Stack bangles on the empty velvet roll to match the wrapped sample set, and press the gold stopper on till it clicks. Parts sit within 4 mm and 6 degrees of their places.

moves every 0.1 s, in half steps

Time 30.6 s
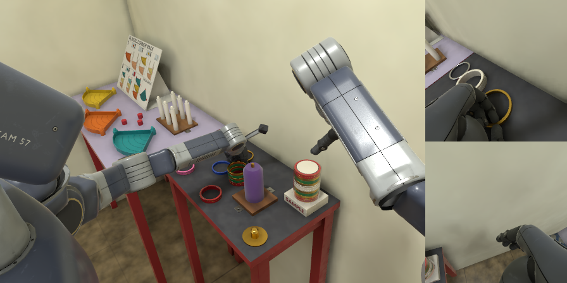C533 R552600376485593534596521484096t515488623i521606624m504606625r487607622l472604602e553573292 L507681481523597505522500402000t517464606i519446608m506457574r490459566l478461559e433625410

L499500496t500497500i500501500
L499494496t500500499i500501499
L500484498t500498498i500503497m500500498r500500498l501500499
L500460498t501497498i501505497m500500497r500500497l501500497
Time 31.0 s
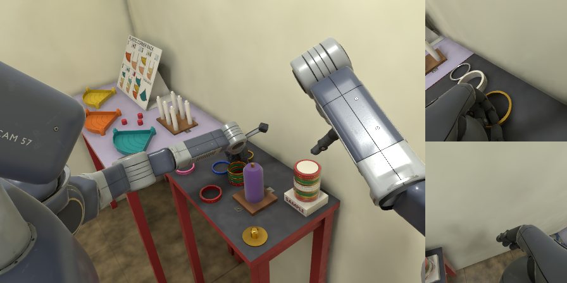C533 R553600376485593534596521484096t515488623i521606624m504606625r487607622l472604602e553573292 L507679481523597505522500402000t517463605i519447607m506457573r490459565l479461558e433625411

L496442501t500498499i500502499m500500497e496474513
L482434515m500500497r500500497l500500498
L462440534i500502499m500500497r500500497l500500498
L449472550m500500497
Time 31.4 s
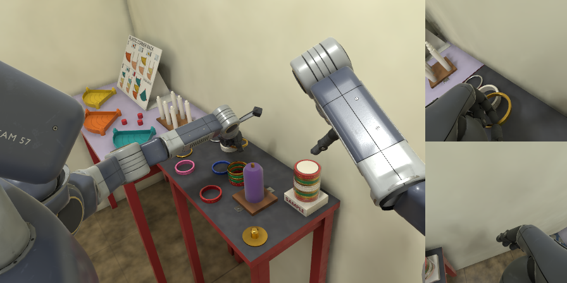C533 R552600376485593534596521484096t515488623i521606624m504606625r487607622l472604602e553573292 L502666486523597505522500402000t517463605i519447607m506457569r491460561l479460555e429620414

L440504559r499499498l500499498
L449518552
L465518535m500499499
L482510515
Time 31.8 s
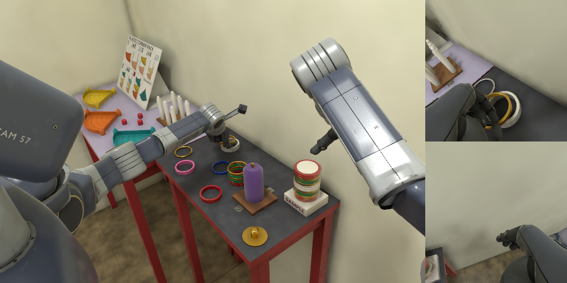C533 R552600376485593534596521484096t515488623i521606624m504606625r487607622l472604602e553573292 L492670496523597505522499402000t517463605i519447607m506456567r490459560l478459554e427620414

hold
hold
hold
L508502503508500499500
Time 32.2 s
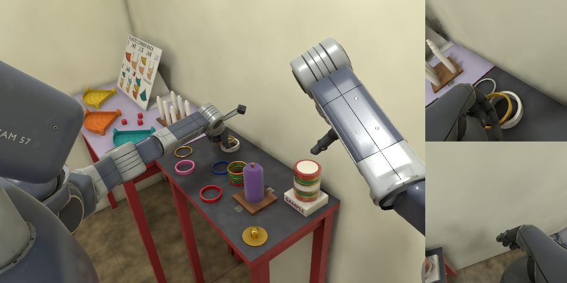C533 R552600376485593534596521484096t515488623i521606624m504606625r487607622l472604602e553573292 L492670497523597506522501402000t517463605i519447607m506456567r490459560l478459554e427620414

L517508508514500500500
L518514510514500500500
L513516506512500500500
L506514501
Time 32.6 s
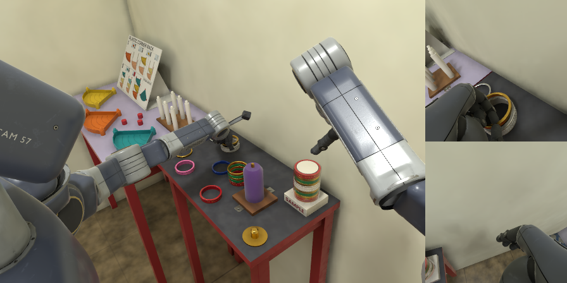C533 R553600376485593534596521484096t515488623i521606624m504606625r487607622l472604602e553573292 L496674499523596515522510403000t517463605i519447607m506456567r490459560l478459554e430621413

L502510498t500499500
Li500501500
L497502496t500501500i500499500
Lt500502500i500498500
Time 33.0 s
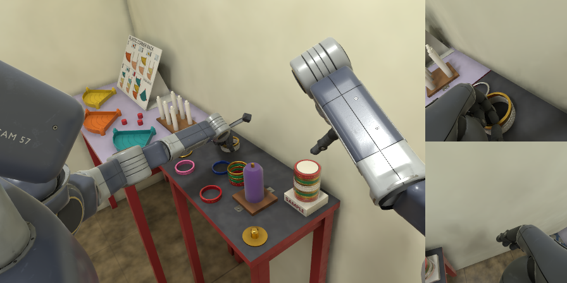C533 R552600376485593534596521484096t515488623i521606624m504606625r487607622l472604602e553573292 L496675499523596515522510403000t517464606i519447608m506456567r490459560l478459554e430622413

Lt500504500i500496500
Lt500505500i499495500
Li499492500m500501503r500500502l500501502
Lm500501505l501502503
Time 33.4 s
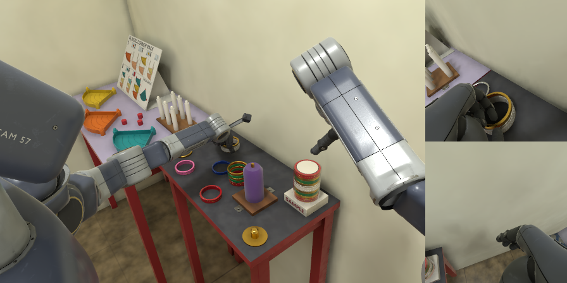C533 R552600376485593534596521484096t515488623i521606624m504606625r487607622l472604602e553573292 L496675500523596515522510403006t517469606i518440608m506456569r490459561l478460555e430622413

Lt500500501m500500505
L499496496m500501503r500500502l501501503
Lm500500502r500500502
Lm500500502r500500502
Lr500500502l500500501
hold
Lr500500502l500499501
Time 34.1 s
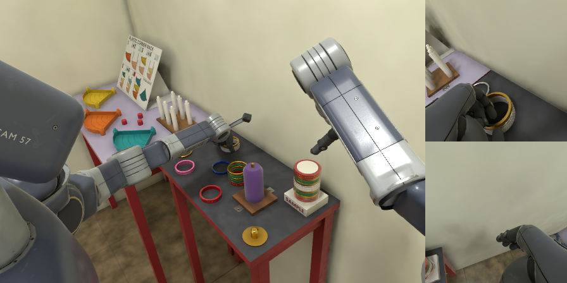C533 R552600376485593534596521484096t515488623i521606624m504606625r487607622l472604602e553573292 L496675499523596515522510403007t517468607i518437608m506457574r490459565l479462559e430622413

L493486497500498500500r500501501
L485470496500496500500e487486508
L461468495498488498500
L428486494494478499500
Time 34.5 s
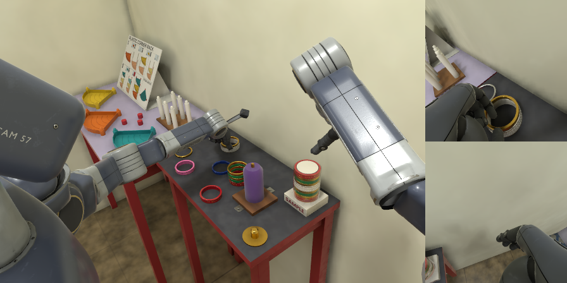C533 R553600376485593534596521484096t515488623i521606624m504606625r487607622l472604602e553573292 L492671499523596515526509404007t517468607i518437608m506457574r490460566l479461559e426620414

L406502493492472499500
L400506492493470497500
L400504494493470497500
L400504494492470499500e453508495
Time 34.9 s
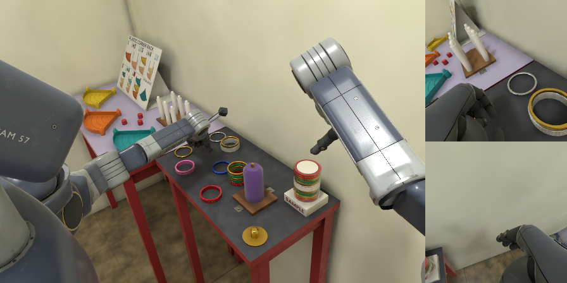C533 R552600376485593534596521484096t515488623i521606624m504606625r487607622l472604602e553573292 L471672498522596515547504412007t517468607i518437608m506457574r490460566l479461559e413625413

L414502494494474501500e461502497
L436502493496482501500
L461502493496488501500
L483500496
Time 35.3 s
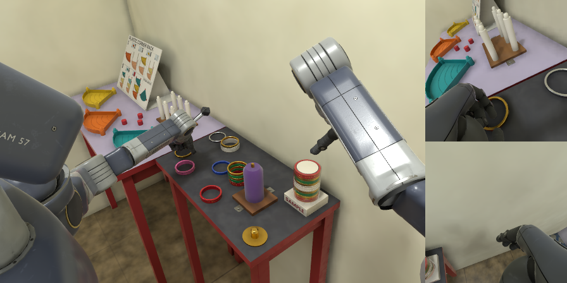C533 R552600376485593534596521484096t515488623i521606624m504606625r487607622l472604602e553573292 L456673497519597515559500420007t517468607i518437608m506457574r490460566l479461559e406626412

hold
hold
L500496498
hold
L497500496
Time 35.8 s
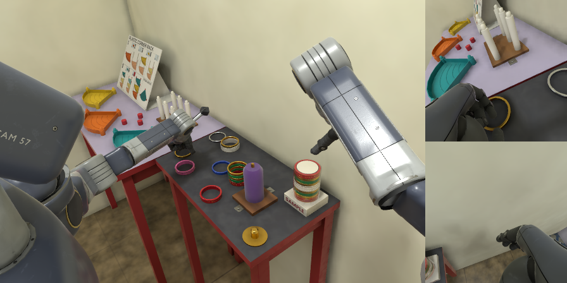C533 R552600376485593534596521484096t515488623i521606624m504606625r487607622l472604602e553573292 L456673498519597514560500420007t517468607i518437608m506457574r490460566l479461559e406626412

L488512498
L480524501
L484530500
L494530499t500496500i500504500
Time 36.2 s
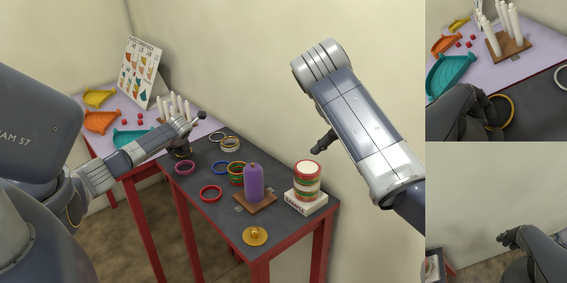C533 R552600376485593534596521484096t515488623i521606624m504606625r487607622l472604602e553573292 L453678498519597514560500420007t517468607i518437608m506457574r490460566l479461559e405628410

L499520496t500495500i500505500
L501508496i500505500
Li500505500
Li500505500
